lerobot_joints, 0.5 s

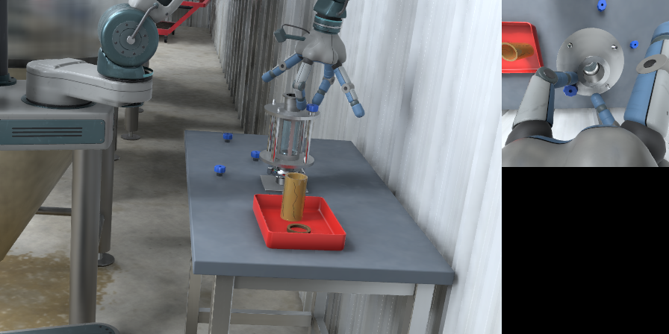R joints 47 -41 28 86 -13 69 -27, 587 -129 207, -6 9 -99, 84 54 0, 40, tips 0 -30 158, 124 0 138, 0 29 157, -124 0 138. Torso joints 585. Camera -151 -1603 577, 36 88 -31, 93 -35 10
{"j1.pos": 47.1, "j2.pos": -40.7, "j3.pos": 28.3, "j4.pos": 85.8, "j5.pos": -13.3, "j6.pos": 69.4, "j7.pos": -26.8, "grip.pos": 25, "thumb_x.pos": 0.0, "thumb_y.pos": -30.2, "thumb_z.pos": 157.9, "index_x.pos": 124.1, "index_y.pos": 0.0, "index_z.pos": 138.1, "middle_x.pos": 0.0, "middle_y.pos": 28.9, "middle_z.pos": 157.0, "ring_x.pos": -123.8, "ring_y.pos": 0.0, "ring_z.pos": 138.3, "t1.pos": 585.5}

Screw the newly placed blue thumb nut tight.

{"j1.pos": 50.6, "j2.pos": -43.3, "j3.pos": 30.1, "j4.pos": 82.7, "j5.pos": -10.1, "j6.pos": 72.2, "j7.pos": -51.5, "grip.pos": 25, "thumb_x.pos": 0.0, "thumb_y.pos": -29.4, "thumb_z.pos": 157.9, "index_x.pos": 123.6, "index_y.pos": 0.0, "index_z.pos": 137.7, "middle_x.pos": 0.0, "middle_y.pos": 29.0, "middle_z.pos": 157.0, "ring_x.pos": -123.8, "ring_y.pos": 0.0, "ring_z.pos": 138.1, "t1.pos": 585.5}
